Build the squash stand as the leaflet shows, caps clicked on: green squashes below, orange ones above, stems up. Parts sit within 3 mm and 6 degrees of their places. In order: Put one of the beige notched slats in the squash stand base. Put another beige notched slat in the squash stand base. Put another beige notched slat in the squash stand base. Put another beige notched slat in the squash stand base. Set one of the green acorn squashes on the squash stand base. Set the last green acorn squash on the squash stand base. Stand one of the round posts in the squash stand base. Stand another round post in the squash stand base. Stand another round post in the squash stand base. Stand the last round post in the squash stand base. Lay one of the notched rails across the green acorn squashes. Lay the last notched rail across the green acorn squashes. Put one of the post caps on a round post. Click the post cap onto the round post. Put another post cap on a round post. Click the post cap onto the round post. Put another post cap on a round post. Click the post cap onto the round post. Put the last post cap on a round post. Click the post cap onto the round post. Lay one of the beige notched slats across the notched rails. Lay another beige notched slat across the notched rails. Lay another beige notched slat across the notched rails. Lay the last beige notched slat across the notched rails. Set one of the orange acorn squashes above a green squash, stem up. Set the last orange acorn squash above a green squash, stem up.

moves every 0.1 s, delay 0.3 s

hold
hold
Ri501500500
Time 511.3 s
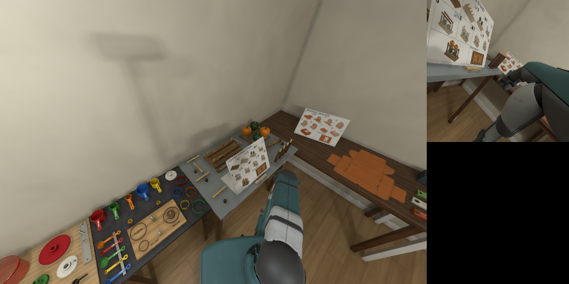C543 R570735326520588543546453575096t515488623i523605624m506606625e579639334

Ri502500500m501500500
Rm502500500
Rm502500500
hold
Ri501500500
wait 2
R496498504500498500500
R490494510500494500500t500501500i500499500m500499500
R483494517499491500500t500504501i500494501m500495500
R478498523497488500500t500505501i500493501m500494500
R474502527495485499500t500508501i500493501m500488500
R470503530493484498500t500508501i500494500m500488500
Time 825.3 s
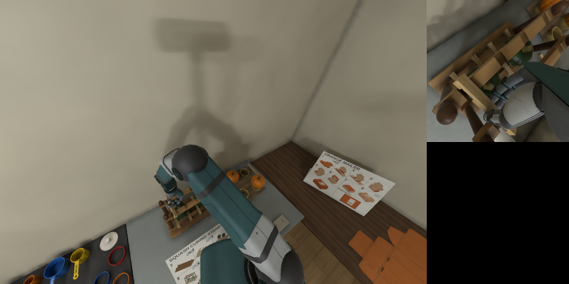C543 R442703336464581453572556542012t515532625i524558626m506559625e485575309

Rt500497500i500503500m500503500
Rt500495500i500505500m500505500
Rt500493499i500509500m500509500
Rt500496499i500507500m500506500
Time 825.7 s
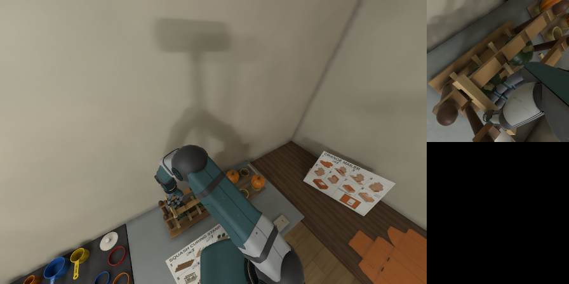C543 R442704336464581453572556542014t515531625i524559625m507559625e485576309

hold
Rt500501500
hold
hold
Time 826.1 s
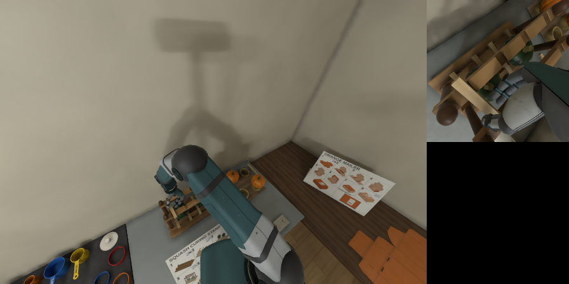C543 R442704336464581453572556542028t515525625i524568626m507568625e485576309

R499499499
R498499499500499500500
R497499498
R497500498500499500500
R497501498500499500500
R497501498
R496501497500499500500
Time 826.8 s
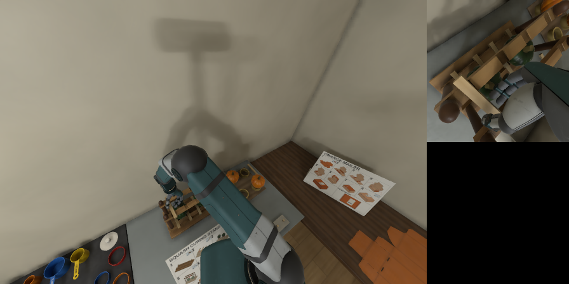C543 R441703335464581453571556542028t515526625i524568626m507568625e484576309

R496500497
R498500498500499500500
R500500500i500499500
R503500502500501500500
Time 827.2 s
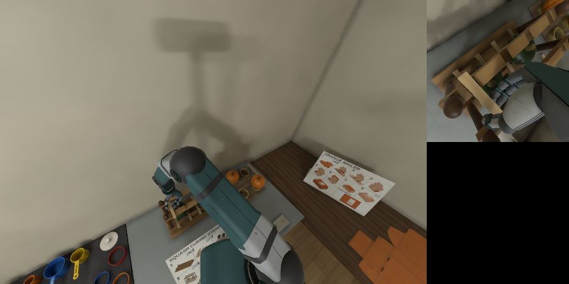C543 R439704334465581453571556543028t515526625i524568626m507568625e483576308

R505499503
R504499502
hold
hold
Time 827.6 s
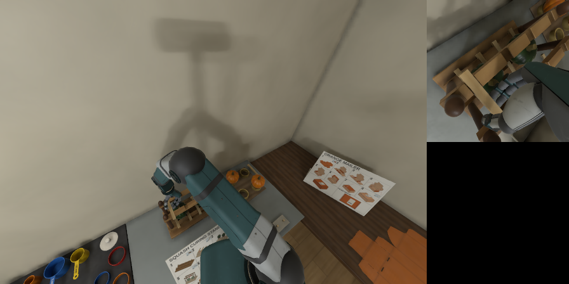C543 R439704334465581453571556543028t515526625i524568626m507568625e483576308

hold
R501495501
R501488501
R501480500
R501474500i500501500
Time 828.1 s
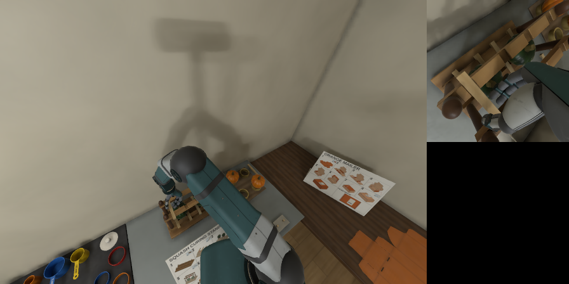C543 R440704335465581453571556543027t515526625i524568626m507568625e484576308

R504467503500502500500
R510462507500503500500t500499500m500502501
R522465514500505500500i500501500
R533472521499508499500t500498500i500502500m500502500
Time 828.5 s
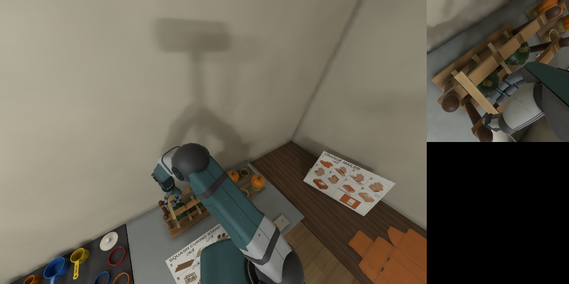C543 R440696335464581453571556543027t515526625i524568626m507568625e486571306

R540483526499511499500
R544492529500512500500t500497500i500502500m500502500
R546499531502507503500
R547504530504502506500t500498500i500502500m500502500
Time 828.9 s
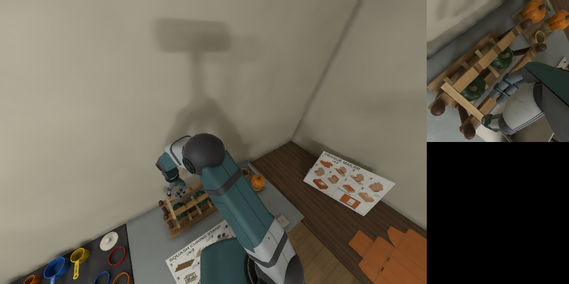C543 R449682341461581456574556537030t515525625i524569626m507570626e496561305

R546507529507498507500
R545510529508496507500t500498500i500502500m500502500
R544512530509494506500
R544514530510493505500t500497500i500502500m500502500
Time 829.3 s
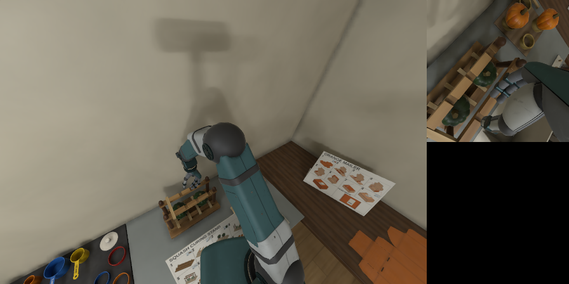C543 R466680352454580462576558530034t515522625i524571626m507571626e507558310

R545515530511493504500m500502500
R545516529512492503500t500497500i500502500m500502500
R544517529513492501500m500502500
R545517530513492500500i500502500m500502500
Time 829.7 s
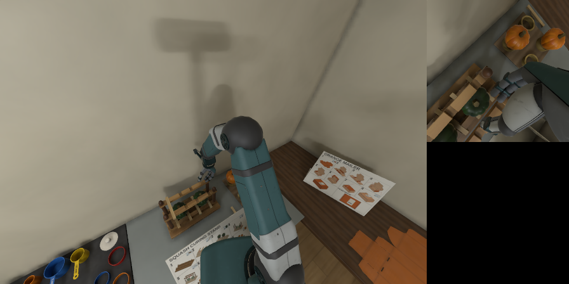C543 R487685367449580469567560544038t515520625i524573626m507573625e518557315

R545518530512491498500t501499500
R545519530513491497500t501499500i500502500m500501500
R545520530513491496500
R545520529512491495500t500499500
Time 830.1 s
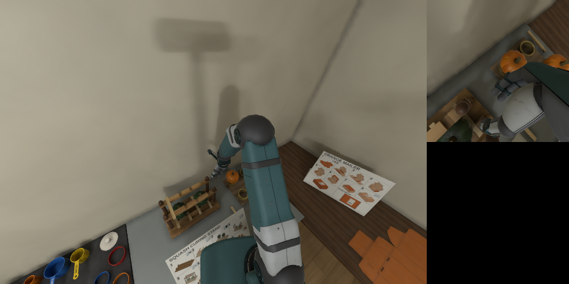C543 R506692379450584477560552561043t514518625i524575626m507576626e527561322

R544521529512491493500
R544522529512491492500
R543523529511491492500
R543523529511491491500
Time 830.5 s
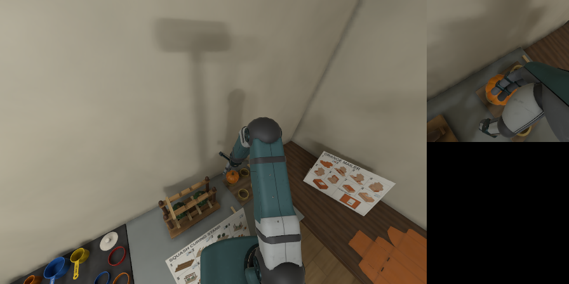C543 R524700391458589485553537576045t515517625i524577626m507577626e536568329

R543523529510492490500
R542524528510493490500
R542525528509494490500
R542526528507495491500
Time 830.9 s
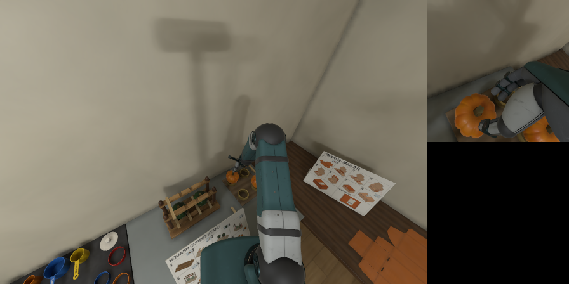C543 R543710404470595495546519587046t515517625i524577626m507577626e545579336

R541527528504499494500
R541529528502504498500
R541530528501506499500
R540532527501505500500
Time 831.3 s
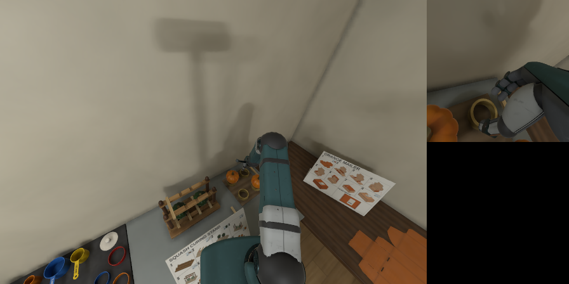C543 R561720416483599504539503592046t515517625i524577626m507577626e554593341

R537535525501505499500
R532537522501504500500
R522534515501503500500
R512528508
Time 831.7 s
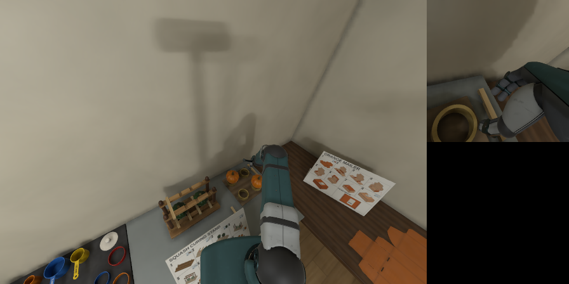C543 R578733427485599505545502589046t515517625i524577626m507577626e561612343

R505516503
hold
hold
R500500500501500500500
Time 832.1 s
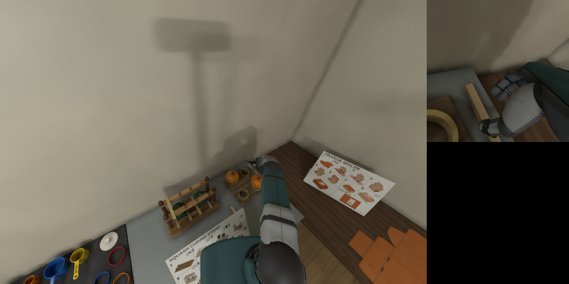C543 R587746434486599506549502587046t515517625i524577626m507577626e565635341

hold
hold
R500507500
R499515500
